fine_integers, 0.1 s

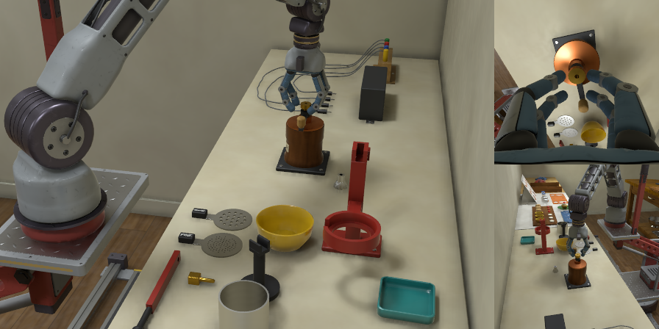R 671 498 988, 0 0 -100, 99 -16 0, 31, tips 19 -23 147, 18 23 147, -18 23 146, -18 -23 147. Camera 855 -997 1619, -19 86 -47, 98 21 0
67129,49789,98823,23948,20314,-34,3093,1867,-2348,14667,1842,2345,14684,-1842,2316,14610,-1842,-2317,14663

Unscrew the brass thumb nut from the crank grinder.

66305,50135,98823,28395,13426,-38,3091,1866,-2356,14672,1842,2273,14670,-1842,2327,14605,-1842,-2312,14597
